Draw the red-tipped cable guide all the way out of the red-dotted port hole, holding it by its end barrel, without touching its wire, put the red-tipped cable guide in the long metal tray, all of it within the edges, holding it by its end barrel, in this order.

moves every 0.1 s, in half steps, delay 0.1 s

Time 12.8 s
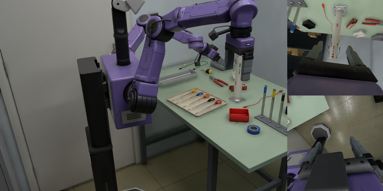C527 R573605490500600500525500403094e512575542 L604657652573564523471500596054e499605690

L562524519500498500464
L568526521
L566524521498498500500
L556516518
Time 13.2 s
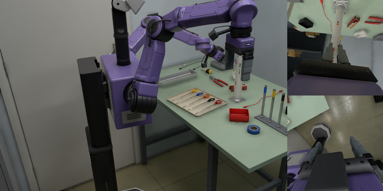C527 R573605490500600500525500403094e512575542 L615661655573565523470500595018e506608686

L547508515
L535504512
L525502507
hold
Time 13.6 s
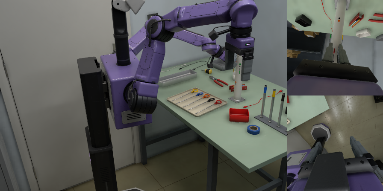C527 R573605490500600500525500403094e512575542 L622663657573565523469500595018e509611684

L506500501
hold
L500500500500498500482
hold
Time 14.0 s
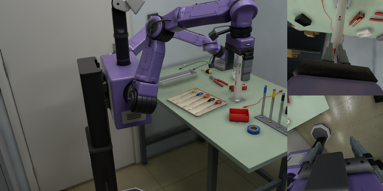C527 R573605490500600500525500403094e512575542 L623663658573565523469500595018e510611684

L500500500
hold
hold
hold
L496496500502502498500
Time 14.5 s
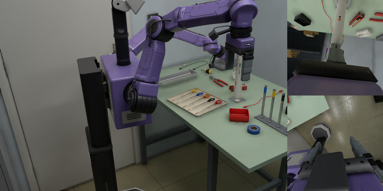C527 R573605490500600500525500403094e512575542 L623663658573565524469500595002e510611683

L492490497
L487478493496498498500
L481464486490490497500
L476446477482482496500e488482501
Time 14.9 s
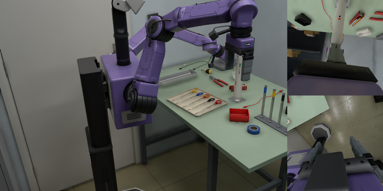C527 R573605490500600500525500403094e512575542 L621661657573564523469501595002e509610684

L473428471477474493500
L471410467467466492500
L472396463461460490500
L474384463455454487500
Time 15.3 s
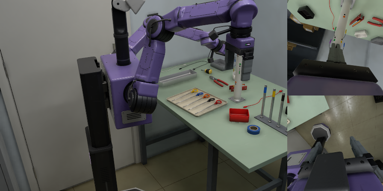C527 R573605490500600500525500403094e512575542 L617648652572565525455516588002e506605683

L476378461453452485500
L478374463451448485500
L478372465451448485500
L479374470451448485500
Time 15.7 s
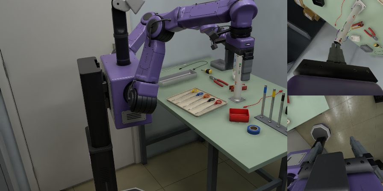C527 R573605490500600500525500403094e512575542 L613628646570566528435542563002e505597677

L480378476452448483500
L479394494454448483500
L476412516454446481500
L473440543454446481500
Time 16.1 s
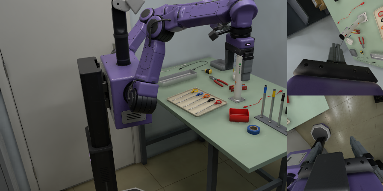C527 R573605490500600500525500403094e512575542 L609608643567567530426562526002e504591670

L471464567454446481500
L466492595454446481500
L462514615454446481500
L460532633456446481500e455538588
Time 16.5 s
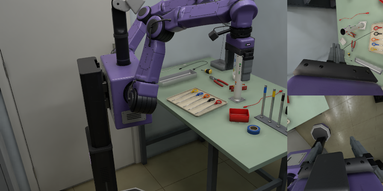C527 R573605490500600500525500403094e512575542 L604602654565568532432572484002e498592678

L457540640456446481500
L456542646456446481500
L454542646456446479500
L452544648456444479500
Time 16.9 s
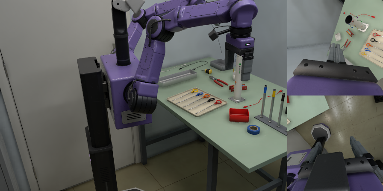C527 R573605490500600500525500403094e512575542 L597608678563570534452570447002e489600693

L450548648456444479500
L448554649456444479500
L448560647458444479500
L448568645458444479500
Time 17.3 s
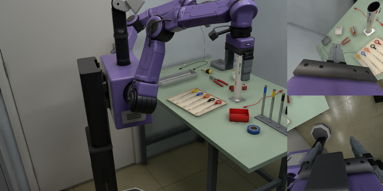C527 R573605490500600500525500403094e512575542 L588617703561571536483556419002e478611704

L447576643460444478500
L445584641460444478500
L443590639460444478500
L443590635460444478500
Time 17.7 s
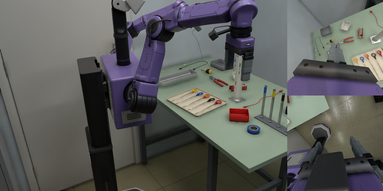C527 R573605490500600500525500403094e512575542 L579630727558572538518534408002e468622710

L444588627462446478500
L450578611468452481500
L456566594474460483500
L466552571481470488500
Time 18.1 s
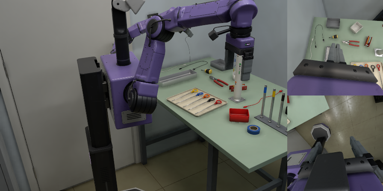C527 R573605490500600500525500403094e512575542 L570644748555574539548510413002e461630712

L474538552485478490500
L485524531
L492512515496492498500
hold
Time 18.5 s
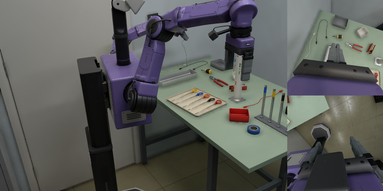C527 R573605490500600500525500403094e512575542 L566651757554574540559500419002e458633712

hold
hold
hold
hold
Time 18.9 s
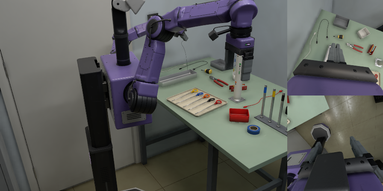C527 R573605490500600500525500403094e512575542 L566651757553574541560501420002e458633712

hold
hold
hold
hold
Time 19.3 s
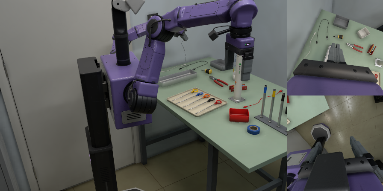C527 R573605490500600500525500403094e512575542 L566651757554574541560501420002e458633712

hold
hold
L498512500
L494526497498502500500
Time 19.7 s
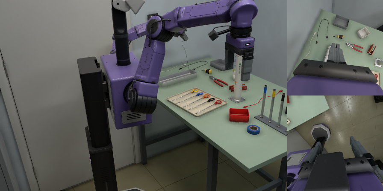C527 R573605490500600500525500403094e512575542 L566651757554574541560501420002e458633712

L489550493
L481568486498504498500
L468578481500506498500
L454578475500508500500
